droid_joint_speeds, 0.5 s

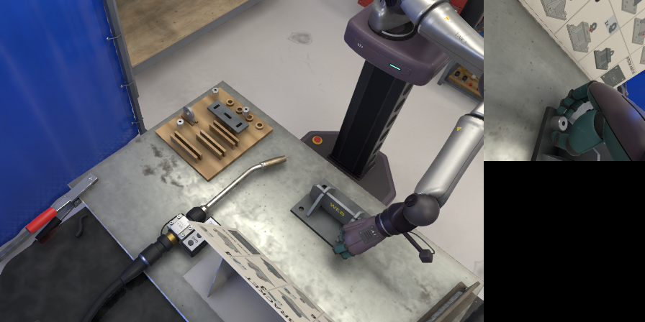R joints -74 95 -66 67 46 46 38, 559 292 38, -15 -31 -94, 96 -27 -6, 27, tips 15 23 125, 23 64 125, 6 66 125, -10 42 57, -22 41 52. Torso joints 802. Base. Camera 1092 375 1072, -42 -37 -83, -70 71 3

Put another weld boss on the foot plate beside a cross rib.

[-0.03, -0.17, -0.03, 0.15, -0.04, 0.03, -0.12, 0.69, 0.000, 0.005, 0.000, 0.000, -0.001, 0.001, 0.000, 0.000, 0.000, 0.000, -0.003, 0.013, 0.002, -0.002, 0.009, 0.001, 0.000, 0.000, 0.000]
